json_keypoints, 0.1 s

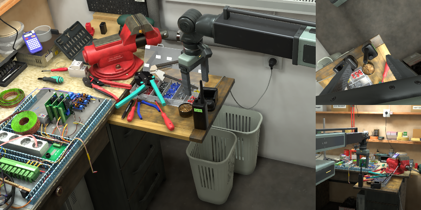R 144 749 190, 0 0 -100, -95 31 0, 85. Camera -1149 160 1255, 67 40 -62, 41 -90 -12
{"arm": {"points": [143.9, 749.2, 310.0, 193.9, 733.0, 190.0, 94.0, 765.5, 190.0]}}

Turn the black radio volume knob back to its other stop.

{"arm": {"points": [143.8, 749.4, 282.0, 193.7, 733.1, 162.0, 93.9, 765.6, 162.0]}}
